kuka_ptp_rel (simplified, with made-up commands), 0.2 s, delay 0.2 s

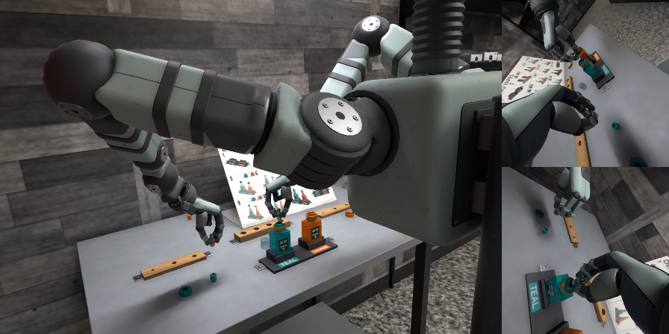R joints 130 -5 48 122 28 22 -8, 401 61 135, 0 1 -100, 81 59 0, 7, tips 13 29 104, 20 49 105, 6 48 105, -9 36 47. L joints 137 59 18 115 19 -25 -110, 411 250 115, -1 -1 -100, -26 97 -1, 7, tips 12 -29 104, 20 -49 105, 5 -48 104, -9 -36 47. Torso joints 806. Base. Camera -240 497 451, 85 -48 -24, -50 -86 -7

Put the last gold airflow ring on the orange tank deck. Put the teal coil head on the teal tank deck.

R: PTP_REL {A1 -0.22, A2 -1.29, A3 -0.28, A4 0.56, A5 0.85, A6 2.76, A7 0.94}
R: GRIP(0.0)
L: GRIP(0.0)
